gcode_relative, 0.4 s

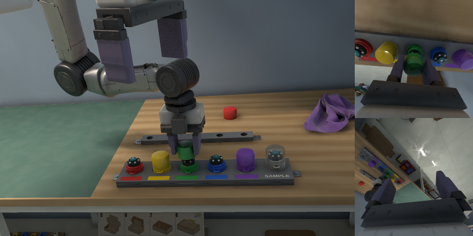R 446 49 383, 0 0 -100, 0 -100 0, 94. L 274 324 78, 1 -1 -100, 92 40 0, 43. Base. Camera 752 -289 500, -57 71 -41, 80 58 -11

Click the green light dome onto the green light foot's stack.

T2 G91 G1 X0.4 Y3.2 Z-16.5 A0.0 B0.0 C0.0 S34.9
